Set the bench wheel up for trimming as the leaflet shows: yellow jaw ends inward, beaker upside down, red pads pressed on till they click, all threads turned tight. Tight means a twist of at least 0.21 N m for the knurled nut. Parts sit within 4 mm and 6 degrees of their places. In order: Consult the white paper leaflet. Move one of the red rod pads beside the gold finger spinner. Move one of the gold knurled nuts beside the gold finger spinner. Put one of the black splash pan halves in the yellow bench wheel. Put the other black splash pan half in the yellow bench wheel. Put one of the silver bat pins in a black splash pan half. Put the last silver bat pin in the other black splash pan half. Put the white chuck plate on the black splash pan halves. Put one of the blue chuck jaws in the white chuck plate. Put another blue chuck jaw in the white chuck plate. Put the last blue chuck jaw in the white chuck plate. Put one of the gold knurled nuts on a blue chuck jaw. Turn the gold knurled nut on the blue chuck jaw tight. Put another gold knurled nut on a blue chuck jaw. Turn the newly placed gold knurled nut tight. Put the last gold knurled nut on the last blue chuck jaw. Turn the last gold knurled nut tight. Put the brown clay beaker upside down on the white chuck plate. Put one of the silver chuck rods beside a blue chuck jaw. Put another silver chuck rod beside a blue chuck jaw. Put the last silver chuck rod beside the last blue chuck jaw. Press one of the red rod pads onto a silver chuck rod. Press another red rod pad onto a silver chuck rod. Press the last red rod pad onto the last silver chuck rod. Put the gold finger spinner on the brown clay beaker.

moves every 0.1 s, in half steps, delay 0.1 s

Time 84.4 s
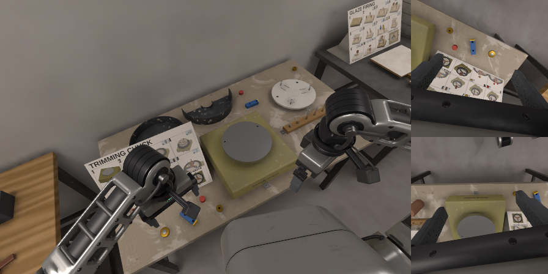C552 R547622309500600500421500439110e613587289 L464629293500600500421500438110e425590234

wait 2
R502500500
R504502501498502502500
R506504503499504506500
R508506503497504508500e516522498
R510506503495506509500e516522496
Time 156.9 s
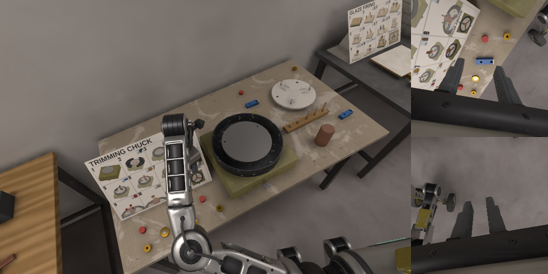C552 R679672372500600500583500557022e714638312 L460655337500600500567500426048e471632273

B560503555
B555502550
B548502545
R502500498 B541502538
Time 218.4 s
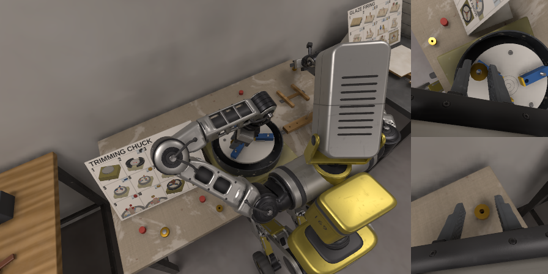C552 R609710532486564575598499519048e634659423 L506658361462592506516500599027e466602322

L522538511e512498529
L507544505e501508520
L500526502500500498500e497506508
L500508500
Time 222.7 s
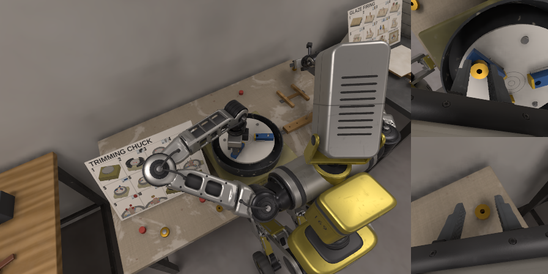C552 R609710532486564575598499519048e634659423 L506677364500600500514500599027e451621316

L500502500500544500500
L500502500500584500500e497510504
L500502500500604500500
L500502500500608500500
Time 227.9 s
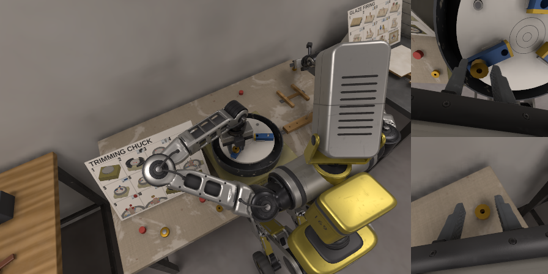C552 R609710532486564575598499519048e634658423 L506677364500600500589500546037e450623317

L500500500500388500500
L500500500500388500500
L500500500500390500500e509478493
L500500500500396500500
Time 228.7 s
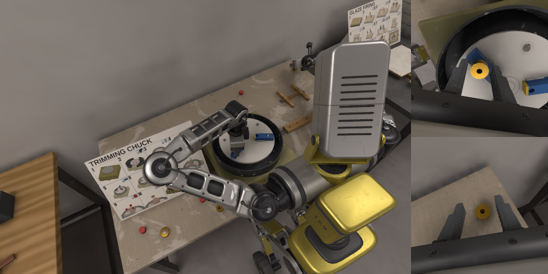C552 R609710532486564575598499519048e634658423 L506677364500600500497500600037e453617315

L500500500
L500498500500502500463
hold
L500500500
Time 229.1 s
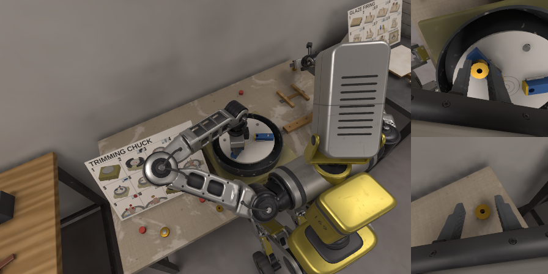C552 R609710532486564575598499519048e634658423 L506677364500600500498500600025e453617315

hold
L500500500500506500500
L500500500500544500500
L500500500500586500500
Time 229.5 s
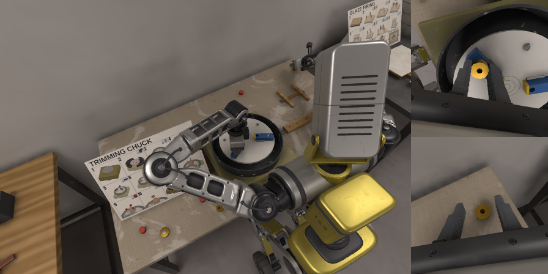C552 R609710532486564575598499519048e634658423 L506677364500600500511500599025e453618315

L500500500500608500500e493518507
L500500500500612500500
L500500500500612500500
L500500500500610500500e495516509
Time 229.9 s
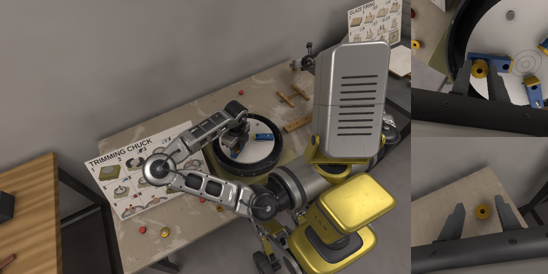C552 R609710532486564575598499519048e634659423 L506677364500600500579500561025e451623317

L500500500500610502500
L500500500500612502500
L500500500500612500500
L500500500500610500500e497514506
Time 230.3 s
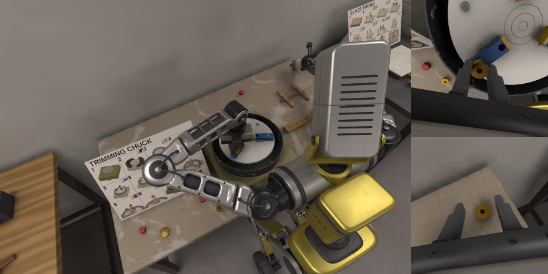C552 R609710532486564575598499519048e634658423 L506677364500600500599500484025e449627318

L500500500500610502500
L500500500500612502500
L500500500500612502500
L500500500500612502500e499512508
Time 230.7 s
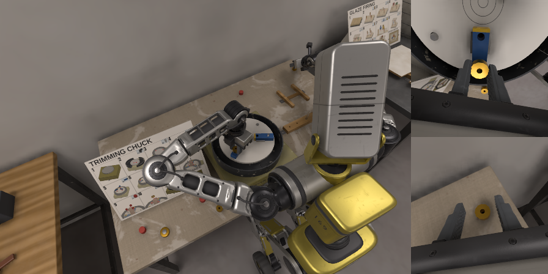C552 R609710533486564575598499519048e634658423 L506677363500600500556500417025e449630320

L500500500500612502500
L500500500500612502500
L500500500500610500500e499514508
L500500500500610500500
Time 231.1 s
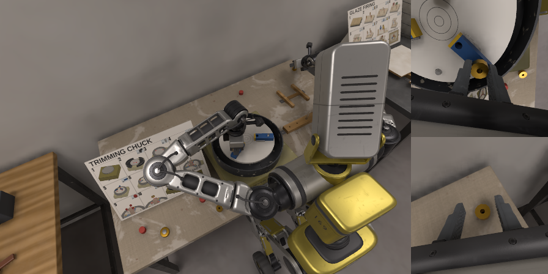C552 R609710532486564575598499519048e634658423 L506677364500600500478500402025e448633322

L500500500500612500500
L500500500500612500500e501514510
L500500500500610500500
L500500500500610500500
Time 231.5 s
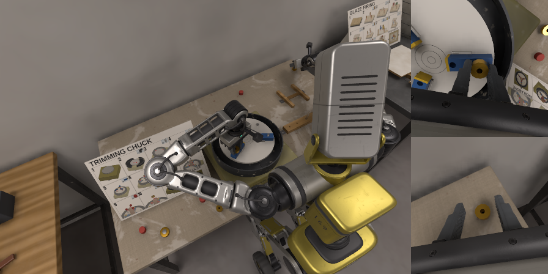C552 R609710532486564575598499519048e634659423 L506677364500600500414500449025e448637323

L500500500500612500500e499516508
L500500500500612500500
L500500500500612500500
L500500500500604500512e501512508
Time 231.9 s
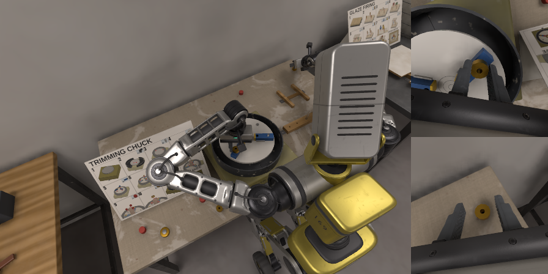C552 R609710532486564575598499519048e634659423 L506677364500600500404500528025e448641325

L500500500500566500500
hold
L500500500500504500500
hold
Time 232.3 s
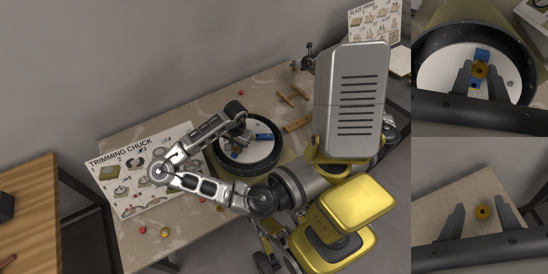C552 R609710532486564575598499519048e634658423 L506677364500600500416500555025e448642326

hold
L500500500500492500500
L500500500500454500500
L500500500500412500500
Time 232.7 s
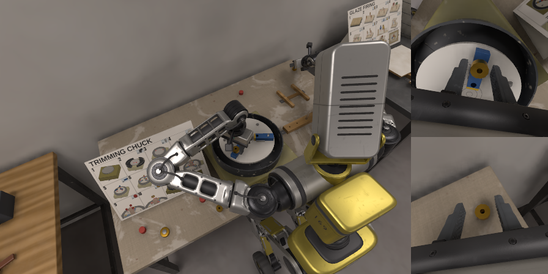C552 R609710532486564575598499519048e634658423 L506677364500600500410500543037e448641326

L500500500500390500500e501480490
L500500500500386500500
L500500500500386500500
L500500500502388500500
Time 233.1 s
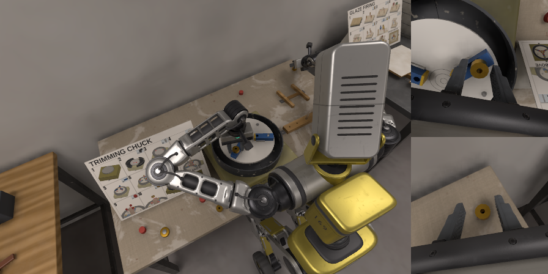C552 R609710532486564575598499519048e634659423 L506677364500600500407500463037e448638324

L500500500502388500500e503480490
L500500500500386500500
L500500500500386498500
L500500500500388498500e503484492
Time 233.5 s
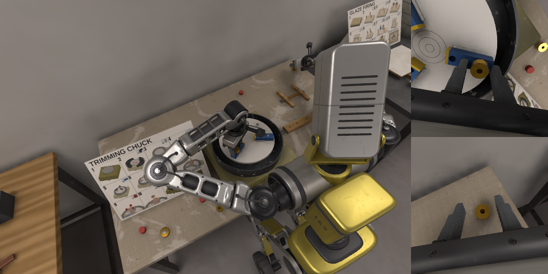C552 R609710532486564575598499519048e634659423 L506677364500600500464500407037e448634322

L500500500500388500500
L500498500500386500500
L500500500500386500500e503480490
L500500500500386500500
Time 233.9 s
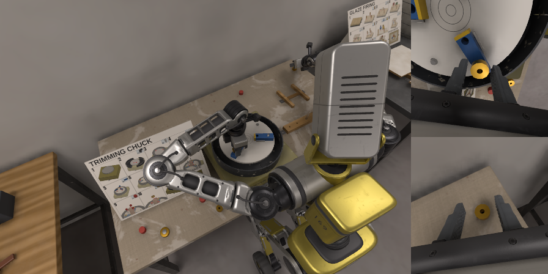C552 R609710532486564575598499519048e634658423 L506677364500600500545500411037e449630320

L500500500500388500500
L500500500500388500500
L500500500500386500500e505480491
L502500500500386500500
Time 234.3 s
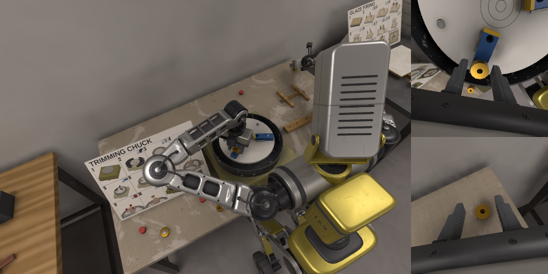C552 R609710532486564575598499519048e634658423 L506677364500600500596500473037e449627319

L500500500500388500500
L500500500500388500500e507480491
L500500500500386500500
L500498500500386502500
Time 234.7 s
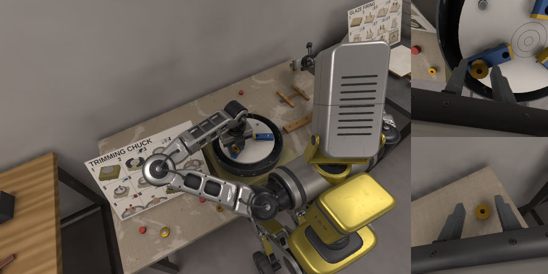C552 R609710532486564575598499519048e634659423 L506677364500600500585500553037e451623317

L500500500500388500500
L500500500500388500500e509478491
L500500500500386500500
L500500500500394500500
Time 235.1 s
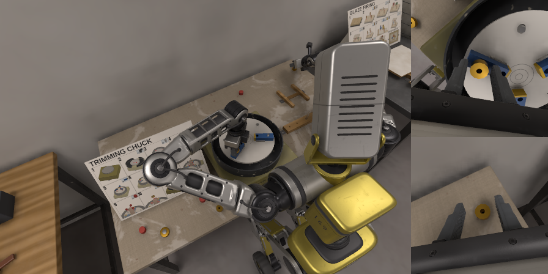C552 R609710532486564575598499519048e634659423 L506677364500600500518500598037e453619315

L500500500500434500500
L500500500500476500500
L500500500500496500500
hold
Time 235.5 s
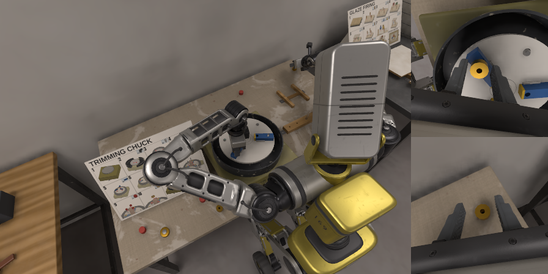C552 R609710532486564575598499519048e634659423 L506677364500600500488500599037e453617315

L500500500500500500463
hold
hold
hold
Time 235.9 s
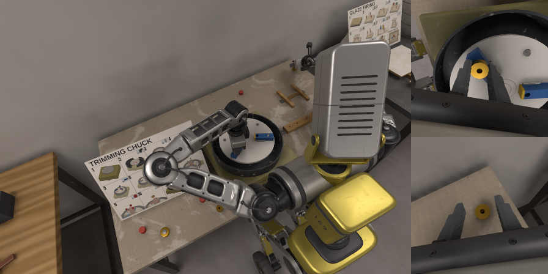C552 R609710532486564575598499519048e634658423 L506677364500600500487500599025e453617315

L500500500500508500500
L500500500500546500500e498504500
L500500500500588500500
L500500500500610500500
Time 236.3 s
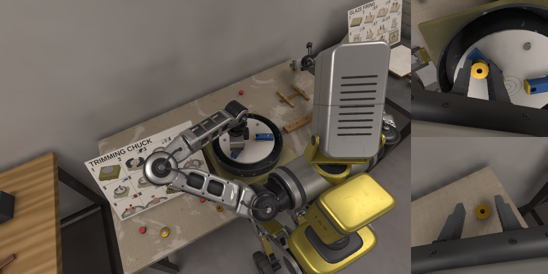C552 R609710532486564575598499519048e634659423 L506677364500600500520500598025e452619315

L500500500500614500500
L500500500500614500500e493516507
L500500500500612500500
L500500500500612500500
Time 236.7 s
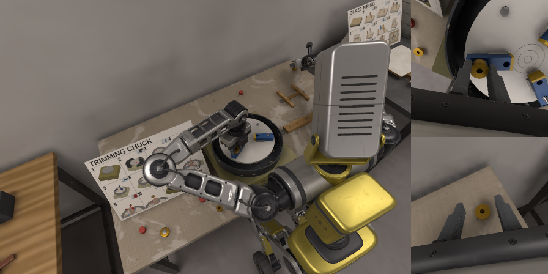C552 R609710532486564575598499519048e634658423 L506677364500600500586500551025e451623317

L500500500500614500500
L500500500500614500500e497514506
L500500500500612500500
L500500500500612500500
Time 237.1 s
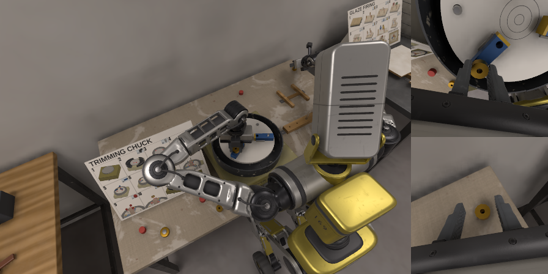C552 R609710532486564575598499519048e634659423 L506677363500600500596500471025e449627319

L500500500500614500500
L500500500500614500500e497514506
L500500500500614500500
L500500500500614500500
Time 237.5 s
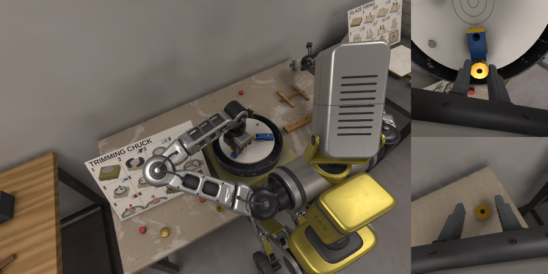C552 R609710532486564575598499519048e634658423 L506678364500600500543500410025e449631320

L500500500500612500500
L500500500500612500500e499512506
L500500500500614500500
L500500500500614500500
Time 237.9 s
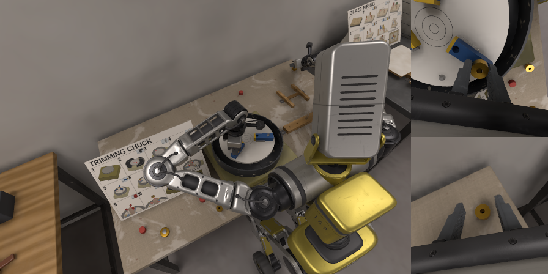C552 R609710532486564575598499519048e634658423 L506678364500600500462500407025e448634322

L500500500500614500500
L500500500500612500500e501512508
L500500500500612500500
L500500500500614500500
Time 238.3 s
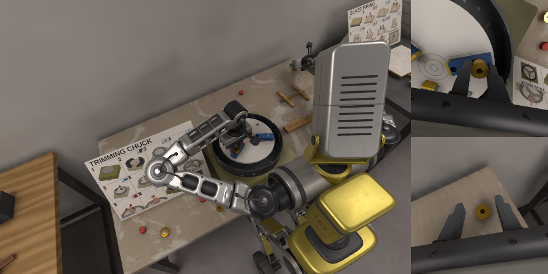C552 R609710532486564575598499519048e634659423 L506678364500600500406500465025e448638323

L500500500500614500500e499516508
L500500500500614500500
L500500500500606500512
L500500500500566500500
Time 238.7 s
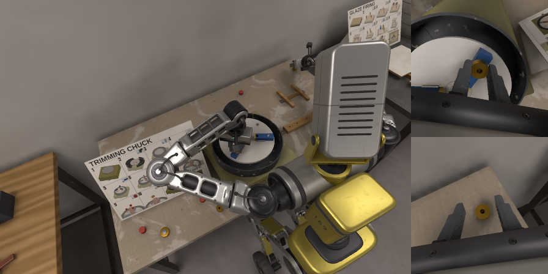C552 R609710532486564575598499519048e634659423 L506678364500600500411500545036e447642326

L500500500500524500500
hold
L500500500500492500500
L500500500500456500500e499486492
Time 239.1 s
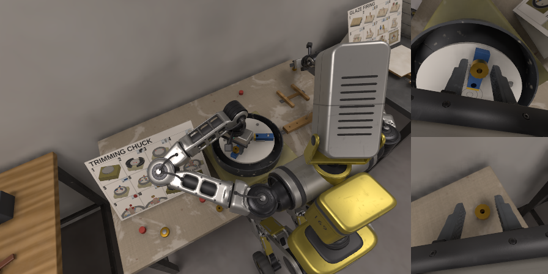C552 R609710532486564575598499519048e634659423 L506678364500600500415500552037e448642326

L500500500500414500500
L500500500500394500500
L500500500500390500500
L500500500500390500500e501480490
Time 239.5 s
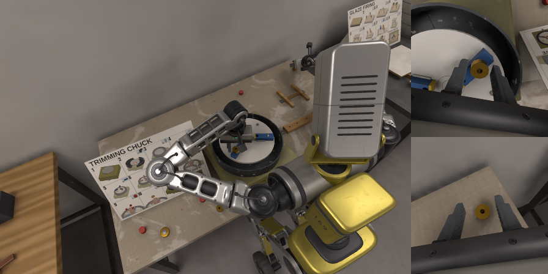C552 R609710532486564575598499519048e634659423 L506678364500600500401500485037e448639324

L502500500500390500500
L502500500500390500500
L500500500500390500500
L500498500500390500500e499482488
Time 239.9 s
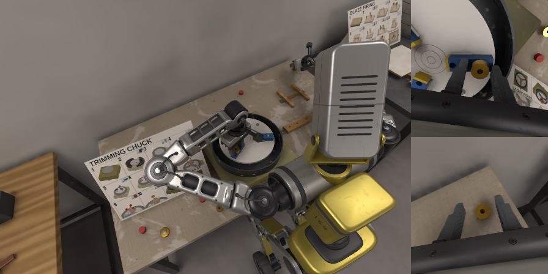C552 R609710532486564575598499519048e634659423 L506678364500600500442500418037e448636323

L500500500502390500500
L500500500502390500500
L500500500500390500500e503482492
L500500500500390498500
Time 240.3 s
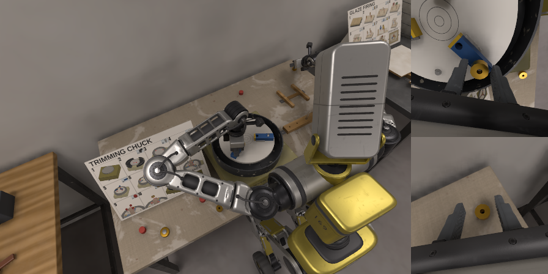C552 R609710532486564575598499519048e634659423 L506678364500600500520500402037e448632321

L500500500500390500500
L500500500500388500500e503482492
L500500500500390500500
L500500500500390500500
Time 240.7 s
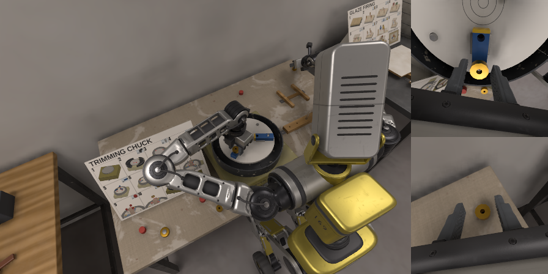C552 R609710532486564575598499519048e634659423 L506678364500600500585500447037e449628319

L500500500500390500500e505482493
L500498500500390500500
L500498500500390500500
L500500500500390500500e507480491
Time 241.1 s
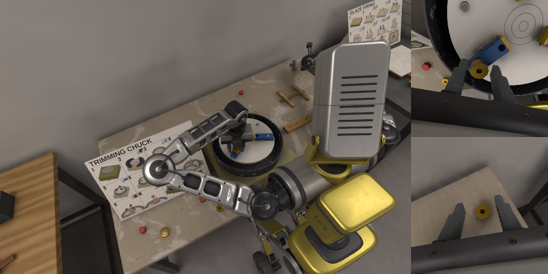C552 R609710532486564575598499519048e634659423 L506677364500600500597500525037e450625318

L500500500500390500500
L500500500500390500500
L500500500500390500500
L500500500500390500500e509476491
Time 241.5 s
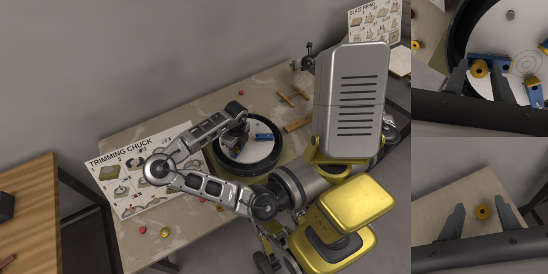C552 R609710532486564575598499519048e634659423 L506678364500600500549500587037e451621316

L500500500500398500500
L500500500500434500500
hold
L500500500500496500500
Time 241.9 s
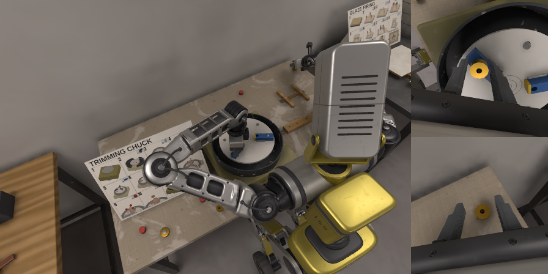C552 R609710532486564575598499519048e634658423 L506678364500600500501500600037e453618315

hold
hold
L500500498500500500463
hold
L500500500
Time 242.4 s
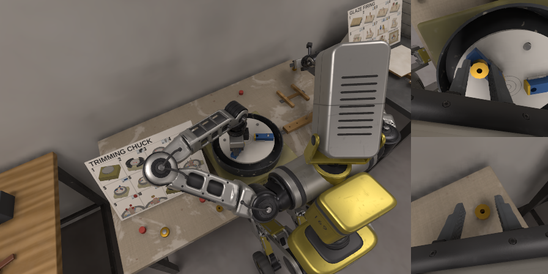C552 R609710532486564575598499519048e634658423 L506678363500600500501500600027e453618315

hold
L500500500500508500500
L500500500500546500500
L500500500500586500500
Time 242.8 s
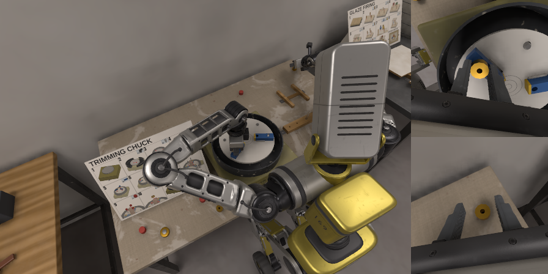C552 R609710532486564575598499519048e634658423 L506678363500600500515500599027e452619315

L500500500500606500500
L500500500500610500500e495514507
L500500500500610500500
L500500500500610500500
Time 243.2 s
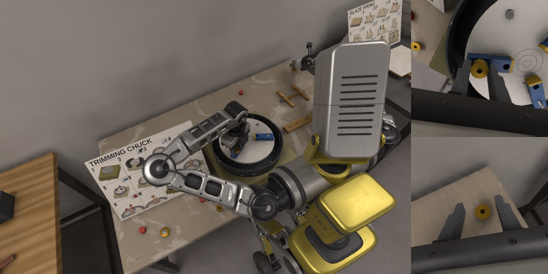C552 R609710532486564575598499519048e634658423 L506678363500600500581500559027e451623317

L500500500500610500500
L500500500500612500500e497514506
L500500500500612500500
L500500500500610500500
